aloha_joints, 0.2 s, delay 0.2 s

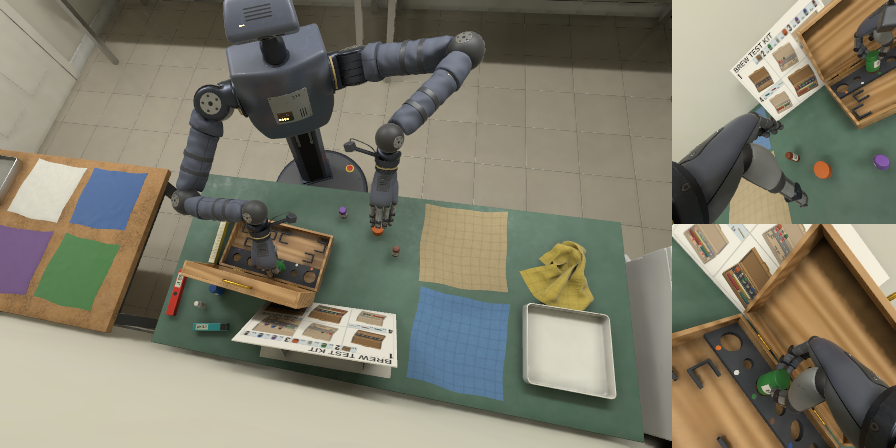R joints 49 39 -51 115 29 -97 59, 547 -186 881, 1 -5 -100, 99 -16 2, 24, tips 15 26 124, 24 65 125, 6 65 125, -10 43 56, -22 42 51. L joints 127 55 -118 121 83 -54 46, 499 173 1023, 0 0 -100, -91 40 0, 96, tips 15 12 123, 21 -106 124, 4 -106 125, -13 -107 122, -28 -104 102. Torso joints 635. Base. Camera 887 46 1960, -36 0 -93, 24 97 -10
[2.218, 0.964, -2.059, 2.118, 1.455, -0.949, 0.800, 1.00, 0.015, 0.012, 0.123, 0.021, -0.106, 0.124, 0.004, -0.106, 0.125, -0.013, -0.107, 0.122, -0.028, -0.104, 0.102, 0.857, 0.677, -0.883, 2.008, 0.499, -1.689, 1.037, 0.25, 0.015, 0.026, 0.124, 0.024, 0.065, 0.125, 0.006, 0.065, 0.125, -0.010, 0.043, 0.056, -0.022, 0.042, 0.051, 0.635, 0.000, 0.000, 0.000]

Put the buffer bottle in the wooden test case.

[2.219, 0.964, -2.060, 2.118, 1.454, -0.949, 0.800, 1.00, 0.015, 0.012, 0.123, 0.021, -0.106, 0.124, 0.004, -0.106, 0.125, -0.013, -0.107, 0.122, -0.028, -0.104, 0.102, 0.852, 0.669, -0.906, 2.003, 0.466, -1.691, 1.038, 0.10, 0.017, 0.043, 0.120, 0.023, 0.057, 0.122, 0.006, 0.056, 0.122, -0.010, 0.043, 0.057, -0.022, 0.042, 0.051, 0.635, 0.000, 0.000, 0.000]
